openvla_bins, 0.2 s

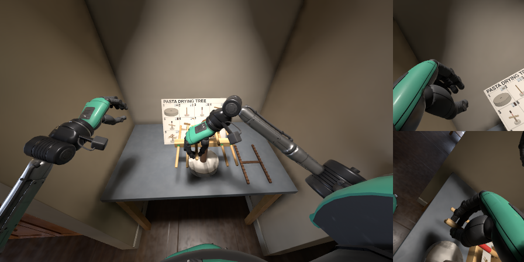R 1 86 490, 1 72 69, -100 6 -5, 7, tips 15 36 125, 23 58 125, 6 58 126, -10 41 57, -22 41 51. L -267 -67 477, 20 -3 98, -4 100 4, 20, tips 15 -30 125, 21 -64 125, 4 -64 125, -12 -65 122, -28 -67 109. Base. Head -15 40. Camera 672, 1 -75 -67

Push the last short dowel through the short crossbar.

128 120 137 128 128 128 0 128 128 128 128 128 128 128 128 128 128 129 127 128 128 128 128 128 128 128 128 128 53 128 128 128 128 128 128 128 128 128 128 128 128 128 128 128 128 128 128 128 128
